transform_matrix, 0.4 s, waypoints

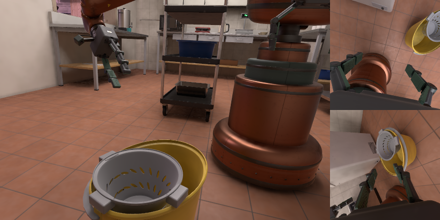R 490 -587 491, 43 62 -66, -24 -63 -74, 60. L 427 -65 596, 0 0 -100, 0 -100 0, 138. Camera 1070 -278 591, -92 -24 -31, -27 96 5
right matrix: 0.874 -0.236 0.426 0.490 -0.472 -0.625 0.622 -0.587 0.120 -0.744 -0.657 0.491; gripper: 0.060
left matrix: 1.000 0.001 -0.001 0.427 0.001 -1.000 0.001 -0.065 -0.001 -0.001 -1.000 0.596; gripper: 0.138

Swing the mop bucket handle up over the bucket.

right matrix: 0.875 -0.245 0.417 0.487 -0.472 -0.625 0.622 -0.587 0.109 -0.741 -0.663 0.379
left matrix: 1.000 0.000 -0.010 0.425 0.000 -1.000 0.000 -0.065 -0.010 0.000 -1.000 0.484
